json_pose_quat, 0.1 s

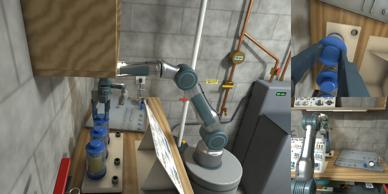R 552 294 193, 0 -1 -100, -94 -35 0, 41. Base. Camera 51 1014 720, 34 -84 -42, -91 -40 7
{"arm": {"position": [0.552, 0.294, 0.193], "rotation": [0.004, 0.821, -0.572, 0.004], "gripper": 0.041}, "base": [0.000, 0.000, 0.000]}

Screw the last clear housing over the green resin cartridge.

{"arm": {"position": [0.550, 0.305, 0.193], "rotation": [0.000, 0.665, -0.747, 0.002], "gripper": 0.031}}
